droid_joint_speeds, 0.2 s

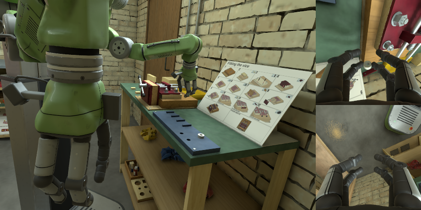R joints 26 -12 74 47 125 141 -11, 469 -385 961, -1 0 -100, -35 94 1, 27, tips 18 -22 147, 18 22 147, -18 22 147, -18 -22 147. L joints 14 -36 85 55 19 -127 -16, 406 390 947, -9 43 -90, -73 58 35, 34, tips 18 25 147, 18 -25 147, -18 -19 149, -18 15 147. Torso joints 770. Base. Camera 646 -554 1153, -37 88 -29, 91 40 8

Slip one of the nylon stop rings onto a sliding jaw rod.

[0.00, 0.01, -0.01, -0.01, 0.00, 0.00, 0.00, 0.78, 0.000, 0.000, 0.000, 0.000, 0.000, 0.000, 0.000, 0.000, 0.000, 0.000, 0.000, 0.000, 0.40, 0.29, 0.26, -0.52, 0.49, -0.26, 1.20, 0.73, 0.000, 0.000, 0.000, 0.000, 0.000, 0.000, 0.000, 0.000, 0.000, 0.000, 0.000, 0.000, 0.000, 0.000, 0.000, 0.00]
